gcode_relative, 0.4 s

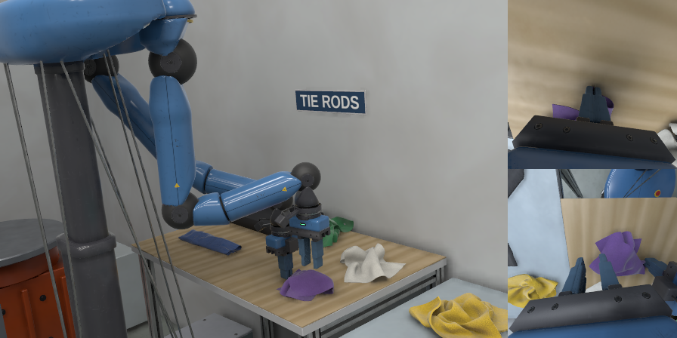R 318 -383 973, 0 0 -100, -18 98 0, 27. L 372 -208 874, 0 0 -100, 100 -1 0, 3. Base. Camera -632 -1452 1544, 58 78 -22, 79 -61 -9

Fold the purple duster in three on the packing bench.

T2 G91 G1 X4.4 Y6.0 Z23.4 A0.0 B0.0 C0.0 S5.8
